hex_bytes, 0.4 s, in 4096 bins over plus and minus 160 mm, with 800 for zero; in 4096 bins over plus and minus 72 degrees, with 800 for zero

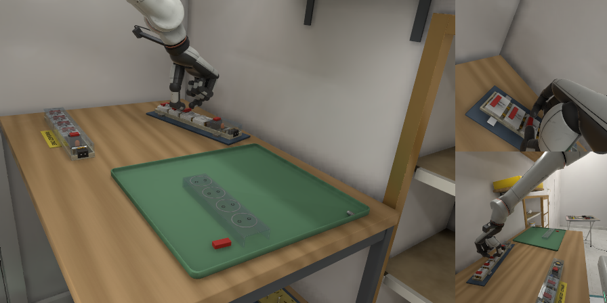R -92 325 1076, -4 100 -7, 64 8 77, 10, tips 23 44 155, 25 87 157, 9 64 89, -15 61 79, -31 60 72. Camera 365, 3 38 92, 100 -8 0

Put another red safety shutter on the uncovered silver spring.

7D37FD813800800800FFF800800800800800800800800800800800800800800800
